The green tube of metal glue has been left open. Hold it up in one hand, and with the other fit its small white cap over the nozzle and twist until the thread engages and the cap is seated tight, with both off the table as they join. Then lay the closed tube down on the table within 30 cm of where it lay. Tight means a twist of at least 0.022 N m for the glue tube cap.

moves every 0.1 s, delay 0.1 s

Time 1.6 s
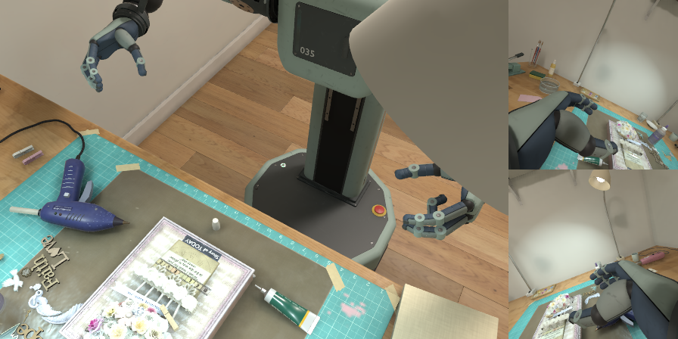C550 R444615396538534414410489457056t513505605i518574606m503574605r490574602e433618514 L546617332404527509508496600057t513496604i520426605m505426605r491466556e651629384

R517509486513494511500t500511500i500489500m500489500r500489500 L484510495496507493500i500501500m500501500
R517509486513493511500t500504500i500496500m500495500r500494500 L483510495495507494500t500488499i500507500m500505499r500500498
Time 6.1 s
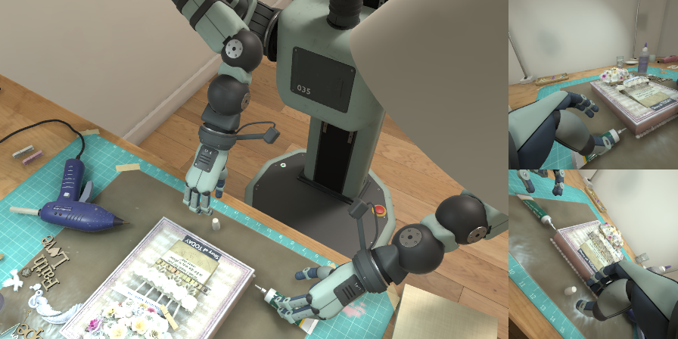C550 R479663366500600500451500413026t512520604i518559605m503559605r490559602e462591442 L512664323438570535557511581046t513490604i520432605m505432605r491466556e620626357

hold
R501506496 L492505503500499500500
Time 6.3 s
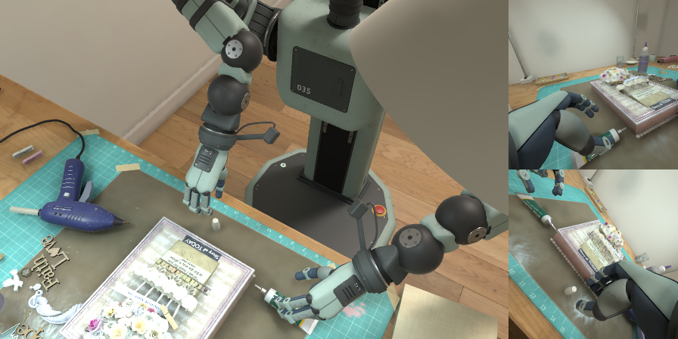C550 R479663366500600500451500413026t512520604i518559605m503559605r490559602e462591442 L512665323438570535557511581046t513490604i520432605m505432605r491466556e620626357

R503511491 L484511505500498499500
R502515492 L484517505500498499500
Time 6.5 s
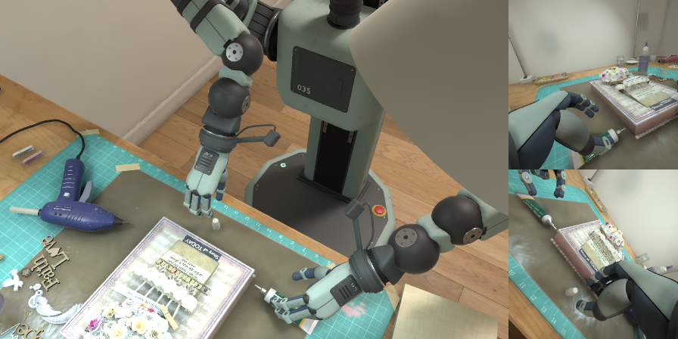C550 R480666364500600500451500413026t512520604i518559605m503559605r490559602e463592440 L509667324438570534556510582046t513490604i520432605m505432605r491466556e618625355

R501516496 L490520504500498500500
R501515500 L495519503
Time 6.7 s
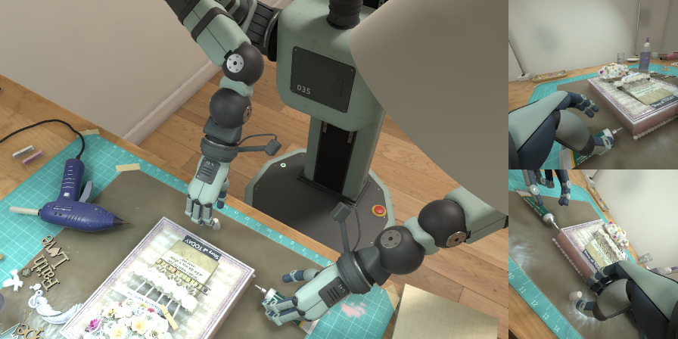C550 R480668363500600500451500413026t512520604i518559605m503559605r490559602e463593439 L507670324437570534555510583046t513490604i520432605m505432605r491466556e616626355

R500513501 L498517502
R500511501 L500514501
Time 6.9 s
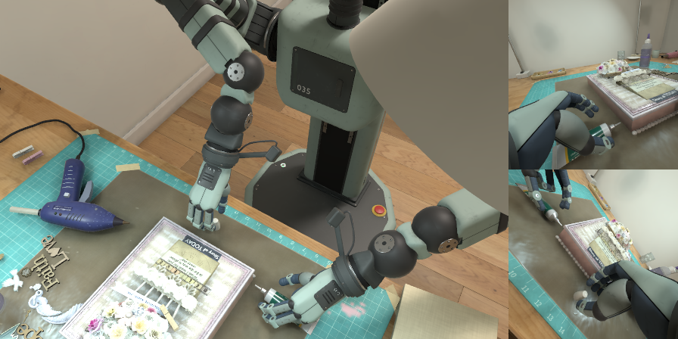C550 R480672362500600500451500413026t512520604i518559605m503559605r490559602e463594437 L506674324437570533555510583046t513490604i520432605m505432605r491466556e615627354

R500509501 L500511501
L500506501
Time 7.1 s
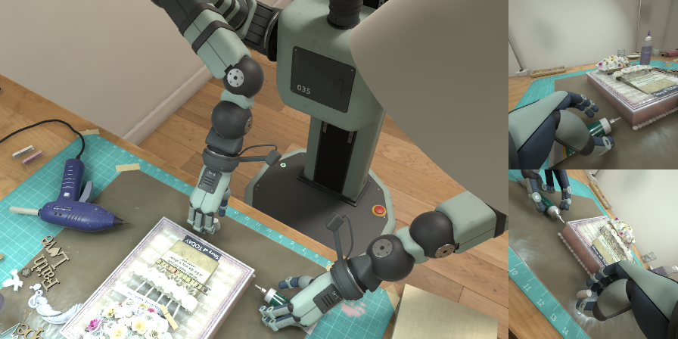C550 R480674362500600500451500413026t512520604i518559605m503559605r490559602e462595436 L506677324437570533555510583046t513490604i520432605m505432605r491466556e615628353

hold
hold
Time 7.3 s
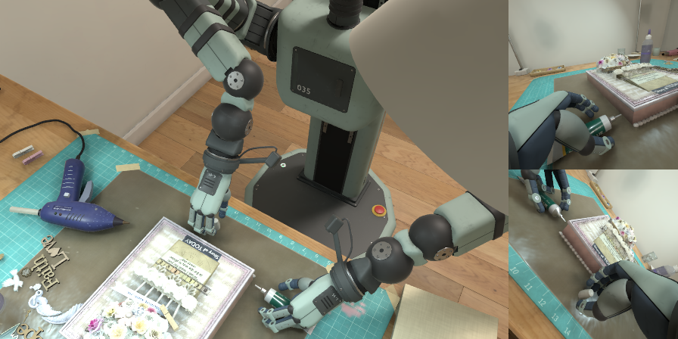C550 R480675362500600500451500413026t512520604i518559605m503559605r490559602e462596436 L506678324437570533555510583046t513490604i520432605m505432605r491466556e615629353

hold
Lt499500500
R499500502
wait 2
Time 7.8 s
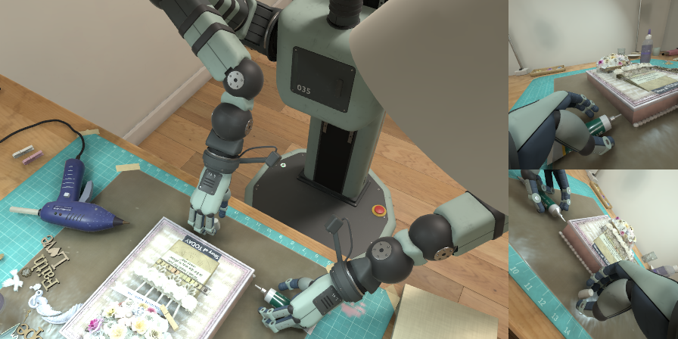C550 R480675362500600500451500413026t512520604i518559605m503559605r490559602e462596436 L506678324437570533555510583046t513490604i520432605m505432605r491466556e615629353

hold
Rt500504500i500496500m500497500r500496500 Lt499496500i500503500m500503500
Rt500505500i500495500m500496500r500495500 Lt499495500i500505500m500505500
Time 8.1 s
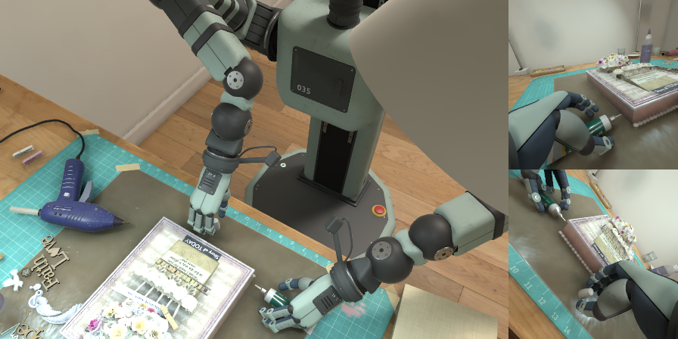C550 R480675363500600500451500413025t513521604i518558605m503558605r490559602e462596436 L506678324437570533555510583045t513489604i520432605m505432605r491466556e615629353

Rt500505500i500494500m500496500r500495500 Lt499495500
Rt500504500i500494500m500496500r500495500 Lt500496500i500505500m500505500
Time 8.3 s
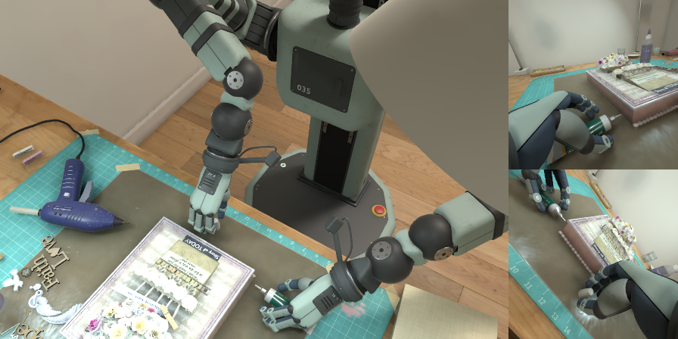C550 R480675363500600500451500413019t513523604i518555606m503556605r490556602e462596436 L506678324437570533555510583039t513487604i520435605m505435605r491466556e615629353

Rt500504500i500494500m500496500r500495500 Lt500496500i500505500m500505500
Rt500504500i500494500m500496500r500495500 Lt500496500i500505500m500505500
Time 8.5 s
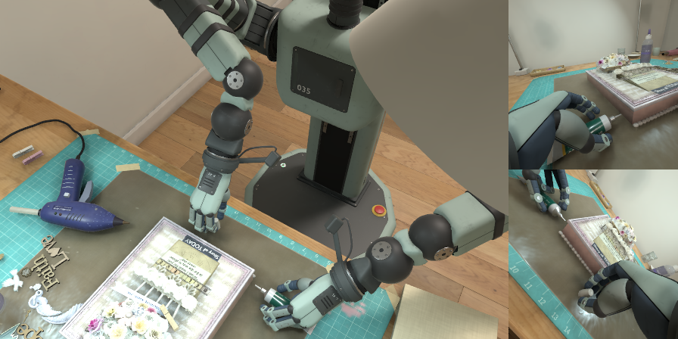C550 R480675363500600500451500413013t513526604i518551606m503553605r490552602e462596436 L506678324437570533555510583033t513484604i520439605m505439605r491466556e615629353

Rt500504500i500494500m500496500r500495500 Lt500496500i500505500m500505500
Rt500499500i500499499m500496500r500495500 Lt500496500i500505500m500505500
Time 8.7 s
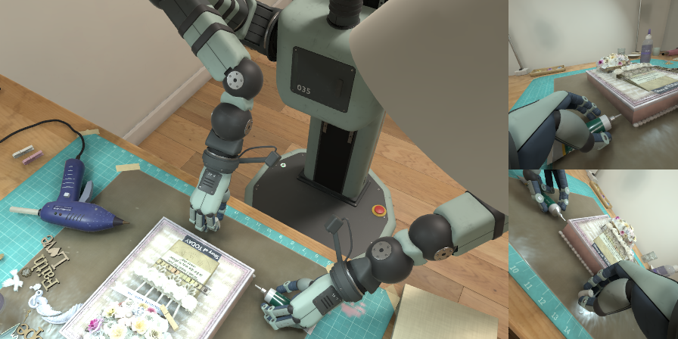C550 R480675363500600500451500413009t512527605i518549606m503551605r490549602e462596436 L506678324437570533555510583027t513482604i520442605m505442605r491466556e615629353

Rm500496500r500494500 Lt500496500i500505500m500505500
Rt500503499i500496499m500501500r500495500 Lt499496500i500505500m500505500
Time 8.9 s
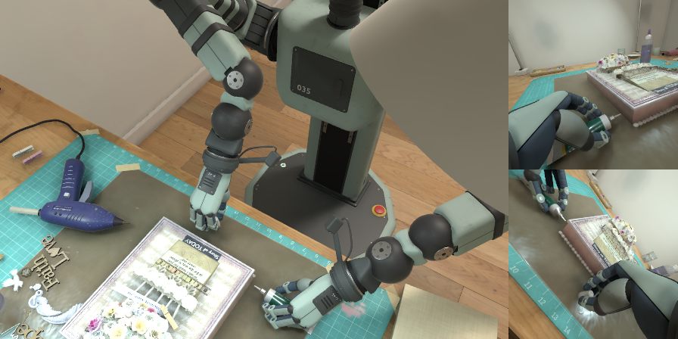C550 R480675363500600500451500413010t512526605i518548605m503549605r490546603e462596436 L506678324437570533555510583023t513480604i520445605m505444605r491466556e615629353

Rt501509498i500494499m500501500 Lt499498500i500505500m500505500
Rt501512497i500493498m500500499 Lt500501500i500500499m500503500
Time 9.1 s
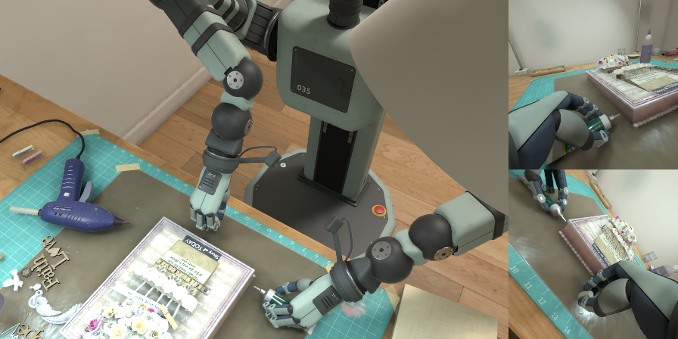C550 R480675363500600500451500413008t512527605i518547606m503550605r490543603e462596436 L506678324437570533555510583021t513480605i520446606m505446606r491466556e615629353

Rt501507499i499495499 Lt501495499i500502499m500501499r500500499
L500500502t501489498i500503499m500503499r500500498
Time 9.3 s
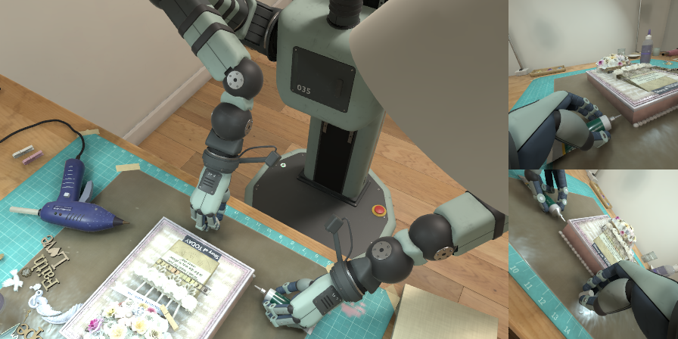C550 R480675363500600500451500413007t512529604i518547606m503550605r490543602e462596436 L506678324437570533555510583021t513480605i520446605m506447606r491466556e615629353

Rt501506498i499494498 Lt501486497i499506499m500504498r500500497
Rt502508498 Lt501488497m499505498
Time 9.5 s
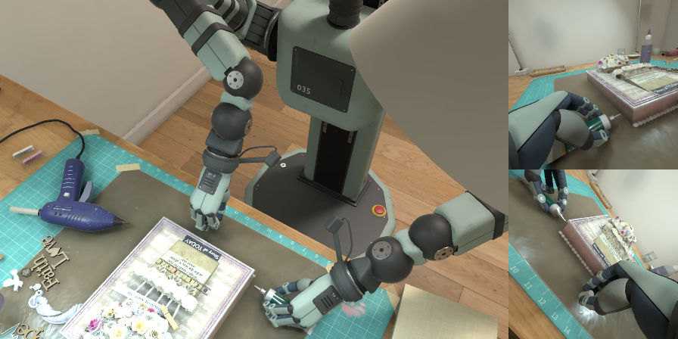C550 R480675363500600500451500413008t512528605i518547606m503550605r490542602e462596436 L506678325437570533555510583020t513478605i520446605m506446605r491466554e615629353

R499495501t502509497m500498499 L499498501t501490498m499506498r500500498
R499486501 L499494501t501492498m499505498r500500498
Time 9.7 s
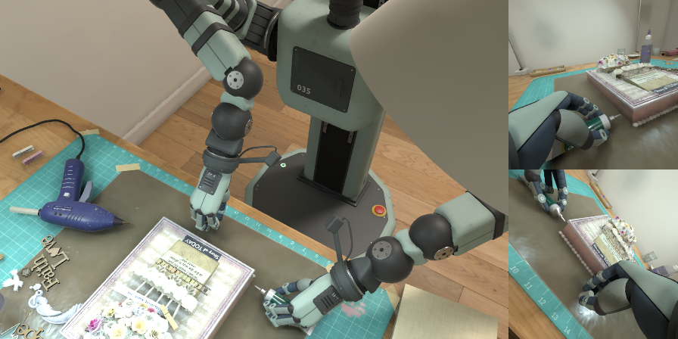C550 R480674363500600500451500413007t512528605i518547606m503550605r490542602e462595436 L506678325437570533555510583019t513478604i520446606m505446605r491466553e615629353

R499478502497497500500 L499491502r500500498
R498477504493492501500 L499488503r500500498
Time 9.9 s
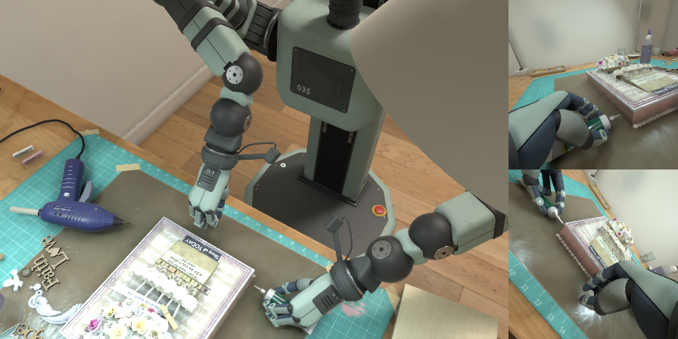C550 R480670362500600499452499412007t512529604i518547606m503550605r490542602e462593438 L506677325437570533555510583019t513478605i520447606m505447605r491466551e615628353

R497478505489489501500 L498487504r500500498
R496479506488487501500 L496486504
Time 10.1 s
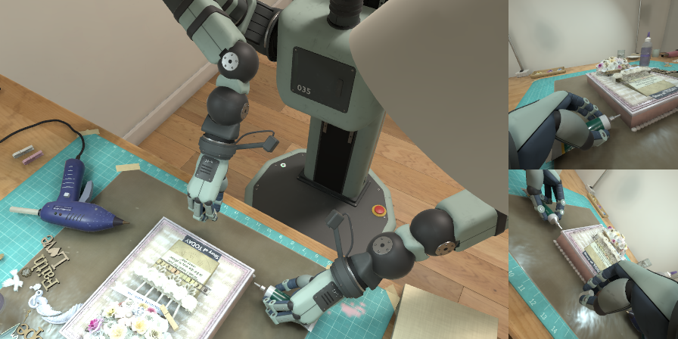C550 R479666363499600493458493410007t512529604i518547606m503550605r490542602e460593441 L506675325437570533555510583019t512478605i520447606m505447605r491466550e615628354

R495480506487486501500 L495485505499501501500i500505499m500504499r500499498
R495482505487487501500e472510526 L495484506499503503500
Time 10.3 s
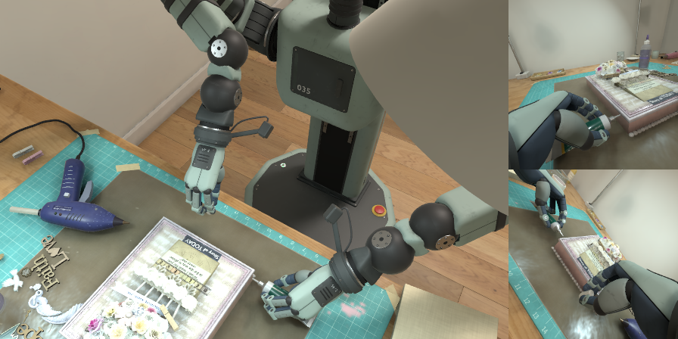C550 R478662364499599484467485407007t512529604i518547606m503550605r490542602e456592447 L505672326437570533555510583019t512478605i520447606m505447605r491466549e615626354

R494483506488487501500t501507498i499493498m500498500 L493483507500503504500
R494484506488486502500 L492483508500503504500
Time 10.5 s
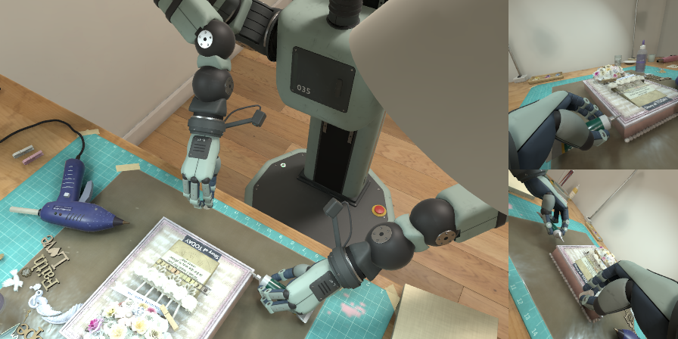C550 R477657365500596473479473406007t512529604i518547606m503550605r490542602e447595456 L504668327435568534557512581019t513478605i520447606m505447605r491465548e615625354

R493484506487487502500 L490483511500504504500t502491498r500499499
R493485506487487501500 L489484513500504504500
